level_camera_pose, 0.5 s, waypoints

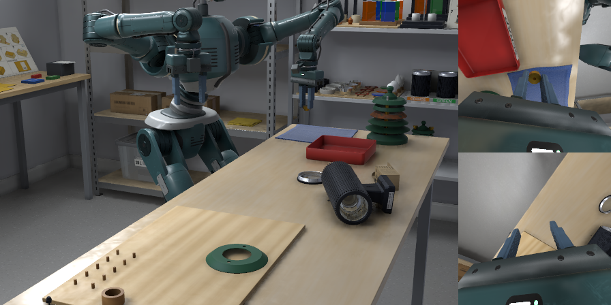R -107 306 1650, 0 100 0, 90 0 43, 60. L 264 414 2118, 0 100 0, -67 0 74, 24. Base. Camera 1311, 0 27 96, 100 1 0
R473576662500600500590500543060 L566604779500600500433500574024 B500500500

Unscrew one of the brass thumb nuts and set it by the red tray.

L565631779500600500457500590014
